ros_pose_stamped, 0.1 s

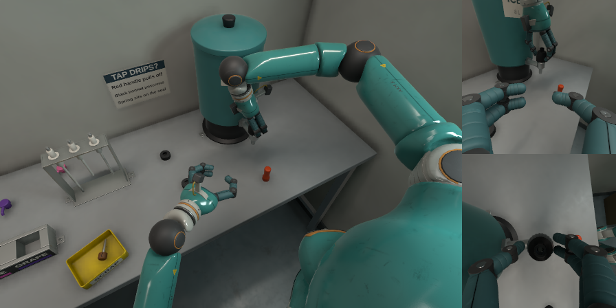R 511 -291 161, -13 -32 -94, -92 38 0, 45, tips 0 -31 145, 12 30 147, -12 31 147. L 459 -78 171, 26 -93 -27, -96 -27 0, 36, tips 0 27 130, 12 -26 130, -12 -26 131. Base. Camera 174 204 756, 41 -47 -78, -74 -67 1
right_pose: {position: {x: 0.5113, y: -0.2907, z: 0.1613}, orientation: {x: 0.548, y: -0.818, z: 0.098, w: 0.146}}
right_gripper: {position: 0.0446}
right_thumb: {thumb_x: 0.0000, thumb_y: -0.0312, thumb_z: 0.1450}
right_index: {index_x: 0.0115, index_y: 0.0300, index_z: 0.1467}
right_middle: {middle_x: -0.0115, middle_y: 0.0309, middle_z: 0.1469}
left_pose: {position: {x: 0.4590, y: -0.0778, z: 0.1709}, orientation: {x: 0.633, y: -0.482, z: 0.483, w: 0.366}}
left_gripper: {position: 0.0364}
left_thumb: {thumb_x: 0.0000, thumb_y: 0.0273, thumb_z: 0.1296}
left_index: {index_x: 0.0115, index_y: -0.0259, index_z: 0.1304}
left_middle: {middle_x: -0.0115, middle_y: -0.0264, middle_z: 0.1306}
base: {forward: 0.0000, left: 0.0000, turn_left: 0.000}

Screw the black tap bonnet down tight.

right_pose: {position: {x: 0.5099, y: -0.2903, z: 0.1602}, orientation: {x: 0.711, y: -0.681, z: 0.127, w: 0.122}}
right_gripper: {position: 0.0482}
right_thumb: {thumb_x: 0.0000, thumb_y: -0.0333, thumb_z: 0.1450}
right_index: {index_x: 0.0115, index_y: 0.0323, index_z: 0.1466}
right_middle: {middle_x: -0.0115, middle_y: 0.0318, middle_z: 0.1470}
left_pose: {position: {x: 0.4587, y: -0.0778, z: 0.1713}, orientation: {x: 0.633, y: -0.483, z: 0.483, w: 0.366}}
left_gripper: {position: 0.0363}
left_thumb: {thumb_x: 0.0000, thumb_y: 0.0272, thumb_z: 0.1300}
left_index: {index_x: 0.0115, index_y: -0.0260, index_z: 0.1303}
left_middle: {middle_x: -0.0115, middle_y: -0.0260, middle_z: 0.1305}
